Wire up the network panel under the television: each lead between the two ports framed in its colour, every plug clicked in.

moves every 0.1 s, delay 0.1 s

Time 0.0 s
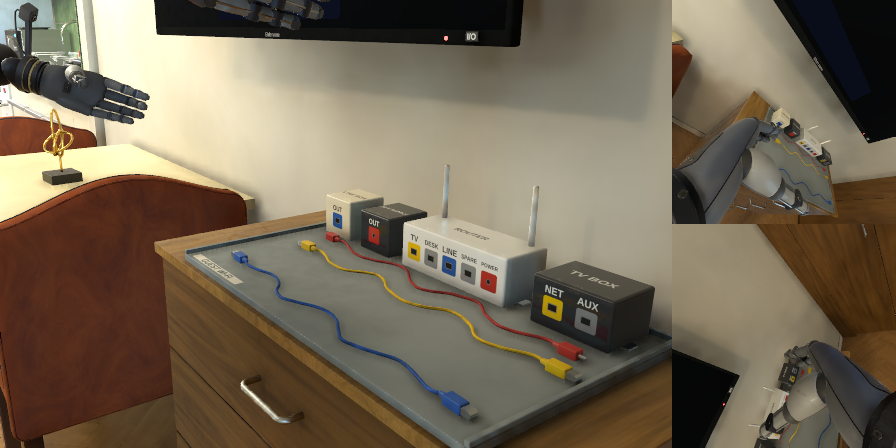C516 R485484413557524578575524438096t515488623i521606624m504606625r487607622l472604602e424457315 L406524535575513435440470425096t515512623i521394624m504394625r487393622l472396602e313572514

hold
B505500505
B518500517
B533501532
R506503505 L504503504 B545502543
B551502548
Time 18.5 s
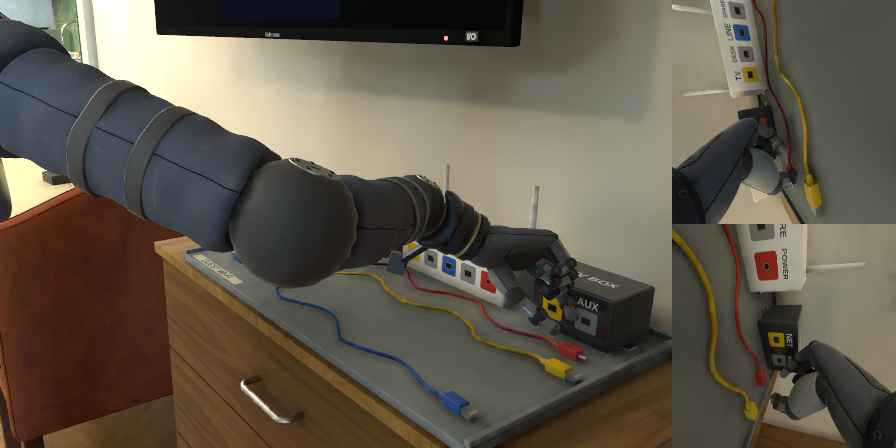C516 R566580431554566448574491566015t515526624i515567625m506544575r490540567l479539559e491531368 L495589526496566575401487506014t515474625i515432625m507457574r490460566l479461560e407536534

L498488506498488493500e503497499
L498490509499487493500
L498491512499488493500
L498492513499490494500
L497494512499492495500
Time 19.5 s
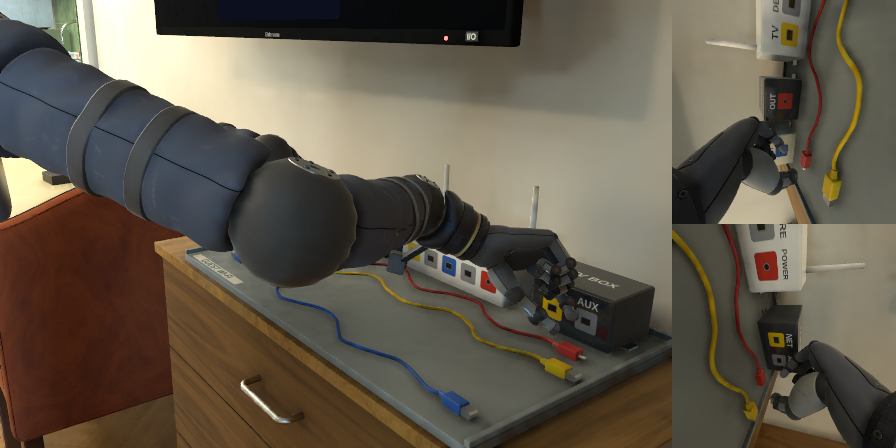C516 R566580431554566448574491566015t515526624i515567625m506544575r490540567l479539559e491531368 L493582534485571568403503475014t515474625i515432625m507457574r490460566l479461560e407536534

L500500500
hold
R500500500 L500500500500499500500
R502503501 L501502500500494500500
R504506501 L502504501499489500500
R504509501 L502506501499485500500
R504510501 L502508501500484500500
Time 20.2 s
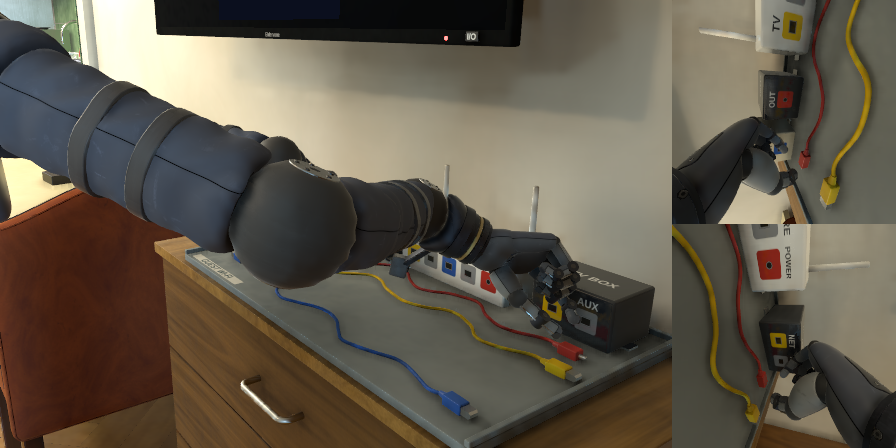C516 R567582431554566448574491566015t515526624i515567625m506544575r490540567l479539559e491532369 L493583534477572566407503464014t515474625i515432625m507457574r490460566l479461560e409536531

R503512501 L502510500501487500500
R501513501t500501500i500499500 L501512500501492499500t500498499i500502500
R500512501t501508498i501493498m500499498r500500499l500500499 L500512500500497499500t500492498i500506499m500500499r500500499l500500499
R500509501t500503500i500497500m500499500l500499500 L499510501t500496500i500502500m499500500r500500501l500501500
R499505500t500503500i500497500 L499506501500500500500t500497500i500503500r500500501
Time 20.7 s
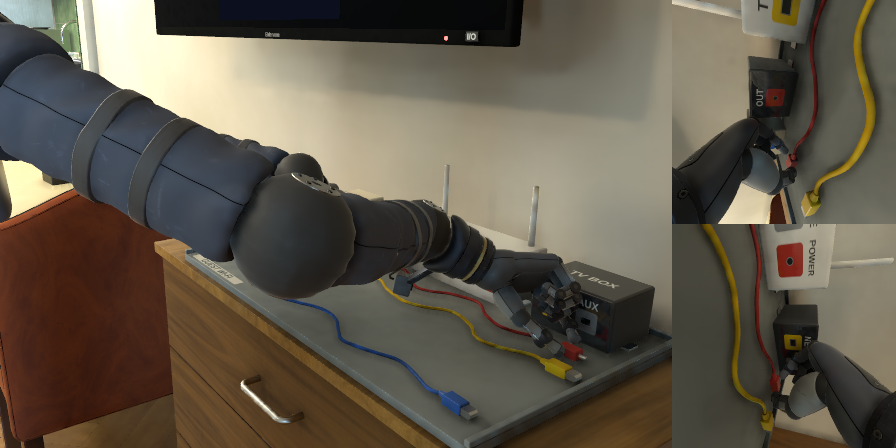C516 R569588432554566448574491566008t516530624i516563624m506544574r490540566l479539559e491535371 L494589534467572561414504449008t515469624i516436625m507457574r490460566l479461559e414539522

R499503499t499501501i499504501l500500501 Lt500499501i500502501m500500501
Rt499503500 L500502500t501497500i500503500
Rt500504500 Lt501497500i500504500r500500499l500499500
Rt500504500 Lt501496500i500505500
R501500501t501504500 Lt501495500
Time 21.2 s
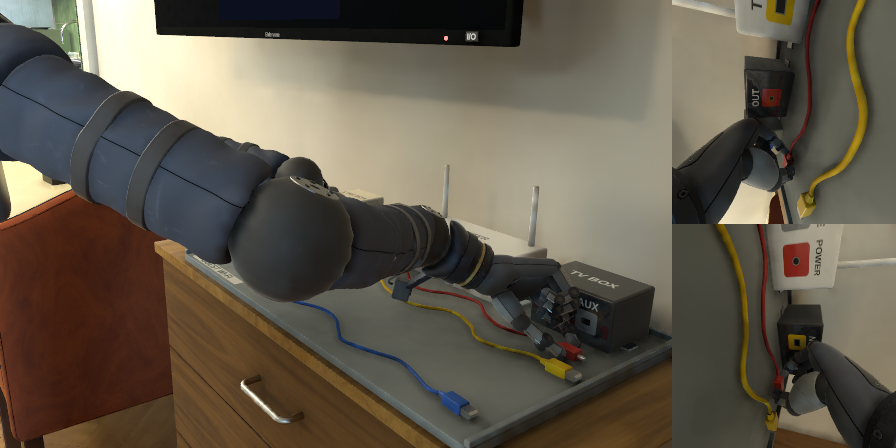C516 R568589432554566448574491566006t515533624i515566626m506543575r490540566l479539560e490536371 L494590534467572561414504449005t513468624i515438626m506457574r490460566l478461560e415539521

Rt501504500 L499501501
Rt501504500 Lt502492498i501509497m500500499
Rt500504500 Lt503482493i503520492m500500497r500500498l501500498
Rt500504500 Lt505471487i506529486r500500497
Rt500505500 Lt505469486i506530485m500500497r500500497l501500497
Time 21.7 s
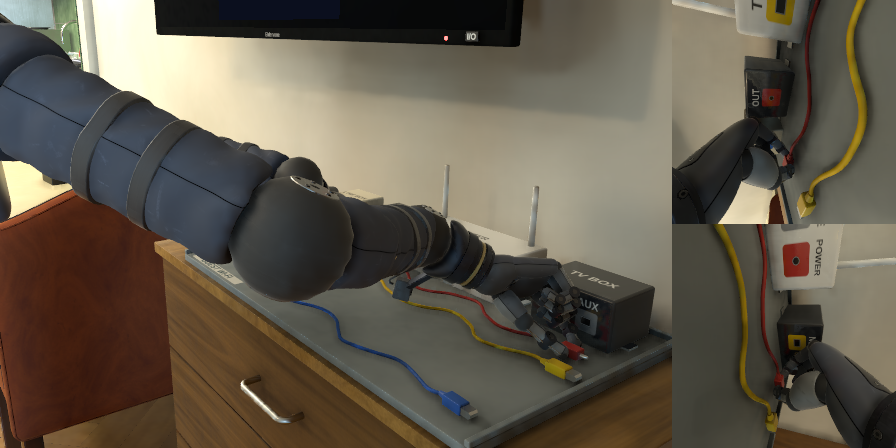C516 R568589432554566448574491566002t515538625i515567626m506543575r490540566l479539560e490536371 L494590534467572561414504449001t514465624i516441625m506457573r490460565l479461559e414539521

R499499500t501507497i501491498m500500499l500500499 L500500501m500500497r500500497
R498493501500498500500t502517492i503479493m500500497r500500498l501500497 L499495500500503500500m500500497r500500497l501500498
R498486501500495500500t504527486i505470487r500500497 L499488499500506500500m500500497r500500497l501500498
R495482503500490500500t504528486i505471488m500500497r500500497l501500497 L499484497500510500500t504477491i504523490m500500497r500500497l500500498e493492518
R491482504500486500500m500500497r500500497l501500497 L499484494500513500500t503486495i502515494m500500497l500500498
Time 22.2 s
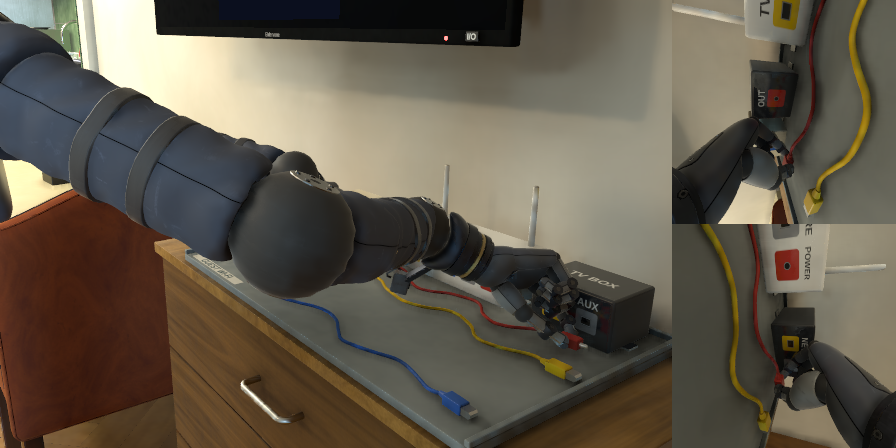C516 R568586433557566451570491570000t515540624i516564625m506543572r490540563l479539557e490534369 L494586534471572563411504455001t513464624i516441625m507456568r490460560l479461555e413539524

R488484506500483500500m500500497r500500497 L499486492500516500500i502515495m500500497r500499497l500500498
R486486508501482500500m500500497r500500497l500500498 L500488491500517501500m500500497l500499498
R483489510501482501500i505473488m500500497r500501497l500500498 L500490490500518501500i502514495l500499498
R481491512500482501500e497486485 L501491489500518500500
R480493513500482500500m500500497r500501498l500501498 L501493488499518500500m500499499r499499499l500499499
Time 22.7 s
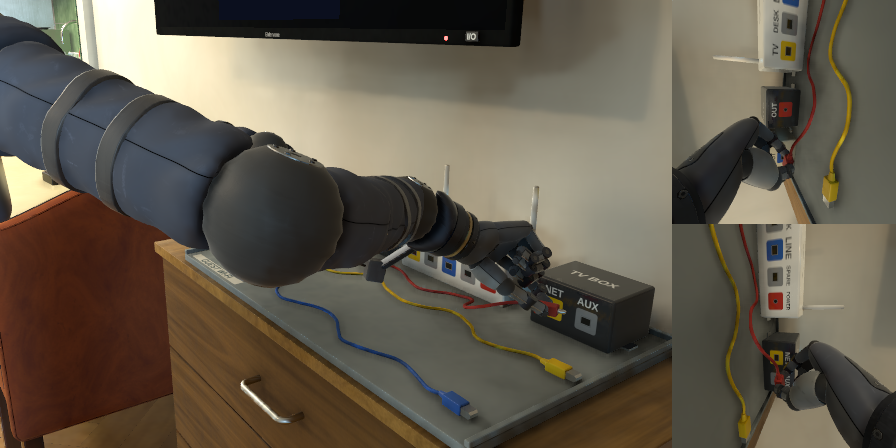C516 R561578438569567472545491589000t515540624i516564625m506544567r490540559l479539553e488527358 L494580529491571570401503484002t514465624i516441626m507456564r490459557l478460552e407536534

R480494514500482500500 L502495488499518500500
R481497514500482500500m500500497r500501498 L502496488500517500500
R482498514501481500500 L503497489500517500500r500498499e491493512
R482500514500481500500m500501498r499501499l500501499 L503499489500518500500e491492512
R484501514500482500500 L503501490500518500500t503484495i503516494
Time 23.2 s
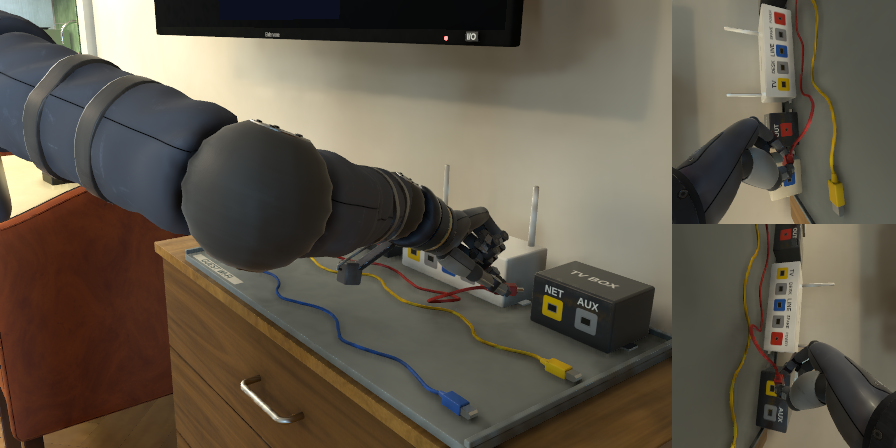C516 R551576447575566498511491599000t514540624i517564625m506544564r490541557l479540552e486522353 L496577523514572568402503517002t514465624i516441626m507455563r490458556l478459551e402533541

R485502514500482500500 L503502492500518500500t503486496i503515495
R487504513500482501500t505528486m500501500r500502499l500501500 L504502493500518500500
R489505513500482501500 L504503495500518500500t503485495
R491506512500482500500 L504504495499517500500
R494506510501484500500 L504505498499515500500t503483494i501516494
